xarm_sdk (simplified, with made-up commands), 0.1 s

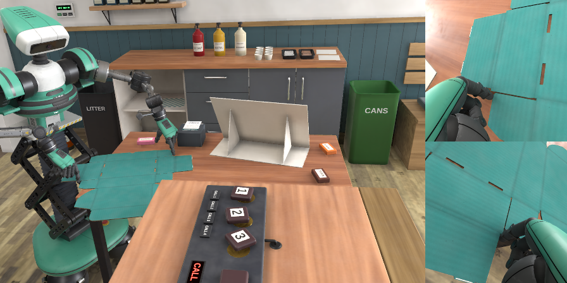R 343 -202 20, -23 -10 -97, 87 42 -25, 71, tips 15 -12 123, 15 103 124, 6 43 74, -10 40 66, -21 39 60. L 548 203 29, -29 11 -95, -95 12 30, 71, tips 15 12 123, 15 -104 124, 6 -44 74, -10 -40 66, -21 -39 60. Base. Camera 1643 -1019 814, -51 75 -43, 84 54 -5
right.set_servo_cartesian([342.9, -202.4, 19.9, -165.6, -0.2, 115.5])
right.set_gripper_position(625)
right.move_thumb(15.1, -12.2, 123.0)
right.move_index(15.1, 103.3, 124.2)
right.move_middle(6.0, 43.3, 74.1)
right.move_ring(-9.9, 39.8, 66.4)
right.move_little(-21.3, 38.7, 60.1)
left.set_servo_cartesian([548.4, 203.1, 29.0, 162.6, 3.8, -98.6])
left.set_gripper_position(632)
left.move_thumb(15.1, 12.3, 123.0)
left.move_index(15.2, -104.3, 123.9)
left.move_middle(6.0, -43.8, 74.3)
left.move_ring(-9.9, -40.3, 66.3)
left.move_little(-21.4, -38.9, 59.6)
base.move(0.0, 0.0, 0.0)

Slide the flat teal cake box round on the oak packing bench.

right.set_servo_cartesian([347.3, -226.9, 20.0, -165.5, -0.2, 115.5])
right.set_gripper_position(633)
right.move_thumb(14.9, -12.0, 123.1)
right.move_index(15.1, 105.7, 123.8)
right.move_middle(6.0, 43.3, 74.0)
right.move_ring(-9.9, 39.9, 66.2)
right.move_little(-21.0, 38.7, 60.0)
left.set_servo_cartesian([508.5, 199.9, 29.9, 159.9, 4.0, -99.2])
left.set_gripper_position(624)
left.move_thumb(15.1, 12.0, 123.1)
left.move_index(15.3, -102.7, 124.4)
left.move_middle(6.0, -43.1, 74.6)
left.move_ring(-9.9, -40.3, 66.1)
left.move_little(-21.5, -39.3, 59.5)
base.move(0.0, 0.1, 0.0)
